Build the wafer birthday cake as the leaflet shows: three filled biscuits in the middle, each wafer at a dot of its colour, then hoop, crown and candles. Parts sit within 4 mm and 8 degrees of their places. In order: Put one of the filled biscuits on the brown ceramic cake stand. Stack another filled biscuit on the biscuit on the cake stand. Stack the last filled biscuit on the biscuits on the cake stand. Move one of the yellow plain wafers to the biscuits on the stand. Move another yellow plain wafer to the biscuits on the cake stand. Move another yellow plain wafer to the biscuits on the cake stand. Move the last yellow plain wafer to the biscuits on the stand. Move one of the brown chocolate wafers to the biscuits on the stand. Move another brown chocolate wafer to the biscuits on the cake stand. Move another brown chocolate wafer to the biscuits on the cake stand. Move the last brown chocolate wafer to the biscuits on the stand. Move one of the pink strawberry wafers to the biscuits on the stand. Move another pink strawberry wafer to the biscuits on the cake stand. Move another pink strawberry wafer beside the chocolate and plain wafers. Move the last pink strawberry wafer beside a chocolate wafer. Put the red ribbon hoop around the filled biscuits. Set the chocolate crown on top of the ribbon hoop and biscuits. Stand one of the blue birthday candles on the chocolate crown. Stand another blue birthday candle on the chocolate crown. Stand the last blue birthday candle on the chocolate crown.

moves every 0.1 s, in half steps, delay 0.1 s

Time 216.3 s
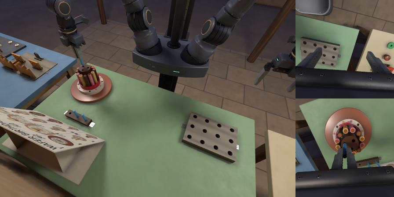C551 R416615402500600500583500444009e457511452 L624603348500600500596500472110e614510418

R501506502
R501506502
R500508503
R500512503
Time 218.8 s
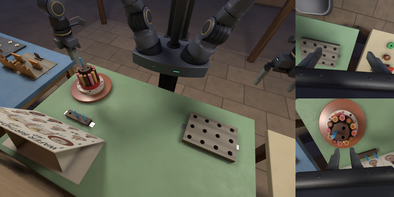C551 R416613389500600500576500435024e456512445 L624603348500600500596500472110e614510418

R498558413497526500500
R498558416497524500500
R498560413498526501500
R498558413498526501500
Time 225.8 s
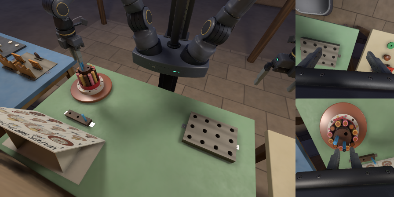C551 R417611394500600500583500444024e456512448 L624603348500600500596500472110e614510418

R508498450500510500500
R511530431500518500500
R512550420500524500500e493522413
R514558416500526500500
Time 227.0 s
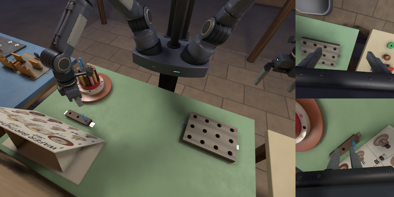C551 R426638346500600500549500413024e456532404 L624603348500600500596500472110e614510418

R503568469
R501558492
R500544500
R500524503
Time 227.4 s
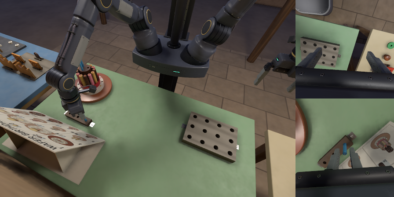C551 R427651340500600501546501411024e455544395 L624603348500600500596500472110e614510418

hold
hold
R501498502
R501498502498500501485
hold
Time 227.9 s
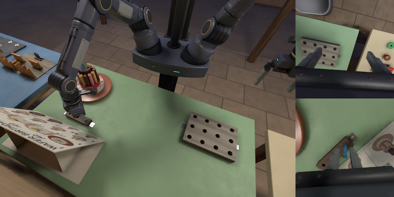C551 R427653340500600500546500411024e455545394 L624603348500600500596500472110e614510418

R498498501
hold
hold
hold
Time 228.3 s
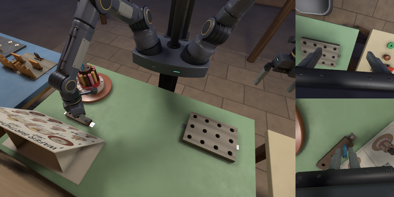C551 R426653340500600500546500411011e455545394 L624603348500600500596500472110e614510418

R501496502
R501482502
R500462503
R499436508
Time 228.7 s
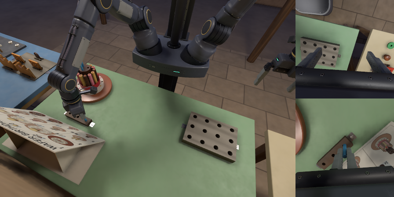C551 R427651339500600500546500411009e455544394 L624603348500600500596500472110e614510418

R500418518
R499420543
R498426567
R499430584
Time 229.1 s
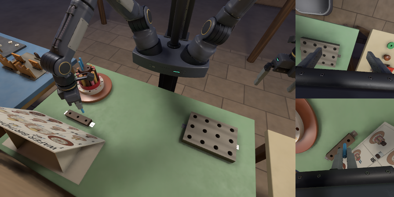C551 R426636346499600500546500411009e457535402 L624603348500600500596500472110e614510418

R498430589
R497434588
R497434588
R498434589
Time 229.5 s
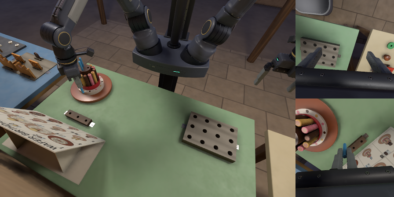C551 R426621364500600499546500411009e458520419 L624603348500600500596500472110e614510418

R498432589
R498430589
R499432587
R497436585
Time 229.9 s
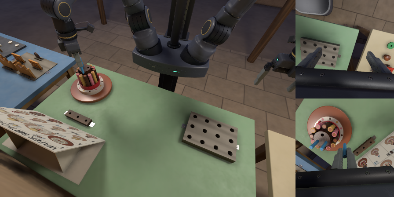C551 R425607382500600499546499411009e460512440 L624603348500600500596500472110e614510418

R496444583
R496472568
R497508549
R494550528
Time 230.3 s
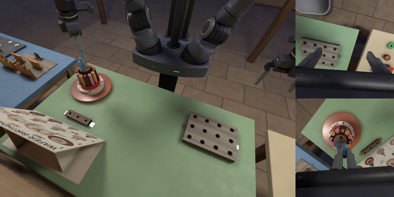C551 R424598398500600499546499411009e461509460 L624603349500600500596500472110e614510418

R495576512
R495574504
R496554501
R498526501500500500500
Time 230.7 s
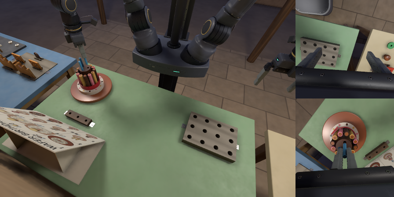C551 R423612400500600500546500411009e460509455 L624603348500600500596500472110e614510418

R500508503
hold
hold
R501504502
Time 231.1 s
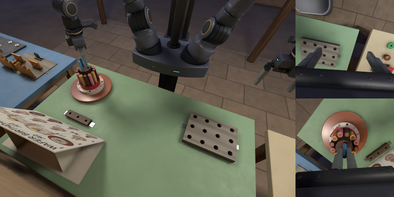C551 R423615400500600500546500411009e459510452 L624603348500600500596500472110e614510418

R500510500
R501512502
R500510503
R500512503
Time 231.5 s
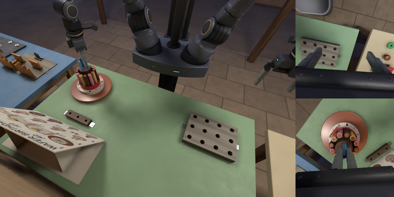C551 R423617400500600500546500411009e459510450 L624603348500600500596500472110e614510418

R500514503
R501514502
R501512502
hold
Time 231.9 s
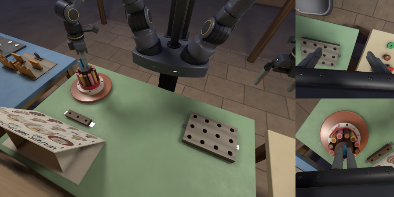C551 R423620400500600500546500411009e459511448 L624603348500600500596500472110e614510418

hold
hold
R500498503500500500515
hold
hold
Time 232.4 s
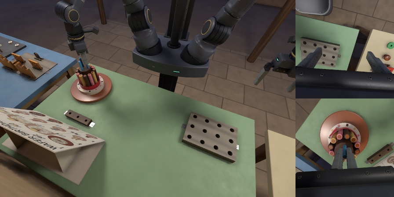C551 R423620400500600500546500411010e458511448 L624603348500600500596500472110e614510418

hold
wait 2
R501490502
R501474502
R497456505
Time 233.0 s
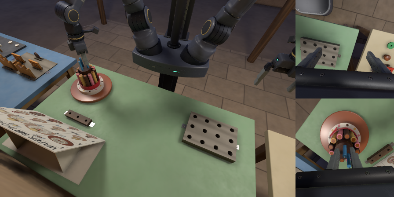C551 R423620400500600500546500411024e459511448 L624603348500600500596500472110e614510418

R492442509
R478444523
R458456543
R441468557
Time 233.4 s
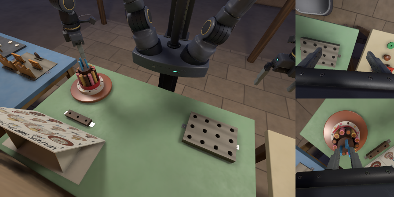C551 R421609402500600500546500411024e460509456 L624603348500600500596500472110e614510418

R433472566
R429472568
R429472568
R429472568
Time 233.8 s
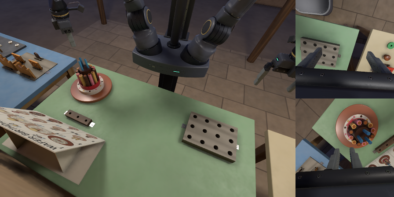C551 R407603415500600500546500411024e460509460 L624603348500600500596500472110e614510418

R429474568
R434476565
R442478558
R456490544
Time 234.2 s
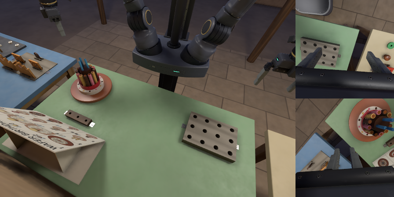C551 R392597429500600500546500411024e458510458 L624603348500600500596500472110e614510418

R473508527
R487516513
hold
hold
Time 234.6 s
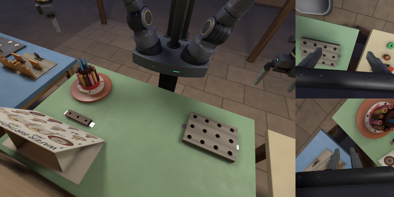C551 R385598435500600500546500411024e455511454 L624603348500600500596500472110e614510418

hold
hold
hold
hold
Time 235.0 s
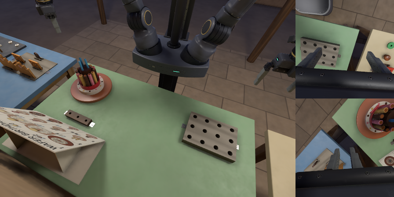C551 R385598435500600500546500411024e455511454 L624603348500600500596500472110e614510418

hold
hold
hold
hold
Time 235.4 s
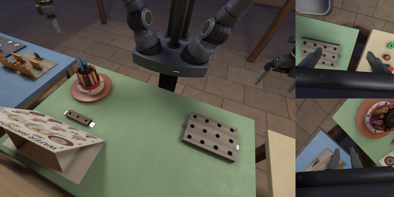C551 R385598435500600500546500411024e455511454 L624603348500600500596500472110e614510418

hold
hold
hold
hold
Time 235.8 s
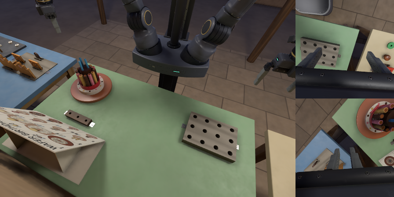C551 R385598435500600500546500411024e455511454 L624603348500600500596500472110e614510418

done
